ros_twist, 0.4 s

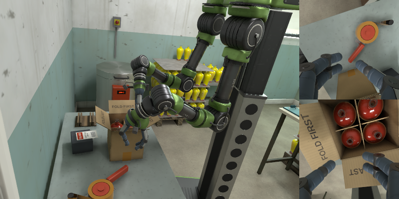R 449 98 293, -6 12 -99, 7 -99 -12, 50, tips 0 -34 145, 12 33 146, -12 33 147. L 459 381 280, 9 -2 -100, 99 -13 9, 24, tips 0 21 145, 12 -21 146, -12 -20 147. Base. Camera 443 1055 785, -4 -91 -41, -99 0 11

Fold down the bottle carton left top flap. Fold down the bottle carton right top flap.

right_twist: {linear: {x: 0.073, y: -0.233, z: 0.001}, angular: {x: 0.26, y: 0.13, z: -0.25}}
right_gripper: {position: 0.050}
right_thumb: {thumb_x: 0.000, thumb_y: 0.000, thumb_z: 0.000}
right_index: {index_x: 0.000, index_y: 0.000, index_z: 0.000}
right_middle: {middle_x: 0.000, middle_y: 0.000, middle_z: 0.000}
left_twist: {linear: {x: 0.039, y: -0.074, z: -0.025}, angular: {x: -0.40, y: -0.23, z: -0.57}}
left_gripper: {position: 0.010}
left_thumb: {thumb_x: 0.000, thumb_y: -0.015, thumb_z: 0.000}
left_index: {index_x: 0.000, index_y: 0.012, index_z: 0.000}
left_middle: {middle_x: 0.000, middle_y: 0.015, middle_z: 0.000}
cmd_vel: {linear: {x: 0.000, y: 0.000}, angular: {z: 0.000}}
